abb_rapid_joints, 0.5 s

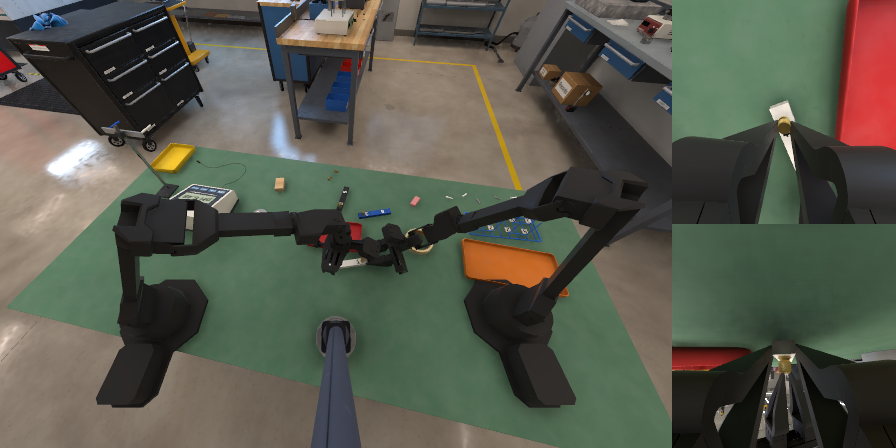R joints 47 16 137 107 42 -149, 224 -101 867, -12 82 -57, -99 -15 -1, 19. L joints 73 33 78 0 70 -32, 208 2 890, 0 1 -100, 97 -26 0, 11. Head 0 55. Camera -88 0 1508, 57 0 -82, 0 -100 0
T_ROB_R: MoveAbsJ [47.1,16.2,136.8,107.4,42.3,-148.7], vmax, fine, tool0;
T_ROB_R: g_MoveTo 19.2;
T_ROB_L: MoveAbsJ [72.6,32.5,78.0,-0.2,69.8,-32.4], vmax, fine, tool0;
T_ROB_L: g_MoveTo 10.8;
Set_head [0.0,55.0];

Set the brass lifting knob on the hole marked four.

T_ROB_R: g_MoveTo 9.2;
T_ROB_L: MoveAbsJ [72.7,32.5,78.1,-0.3,70.1,-88.7], vmax, fine, tool0;
T_ROB_L: g_MoveTo 0.7;
